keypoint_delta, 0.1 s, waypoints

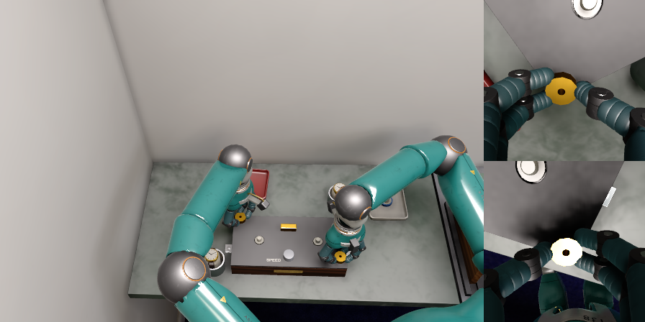R 185 1088 542, 0 100 0, 93 0 36, 16, tips 0 -18 144, 12 17 146, -12 15 146. L -52 1087 656, 0 100 0, -59 0 -81, 16, tips 0 16 144, 12 -17 146, -12 -16 146. Base. Camera 1963, -3 79 61, 100 4 0

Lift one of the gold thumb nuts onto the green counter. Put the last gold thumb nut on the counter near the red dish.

R500480500512500509488500491t500528485i500476489m500477489 L500480500505500514495500486t500474486i500522490m500523490 B500500500
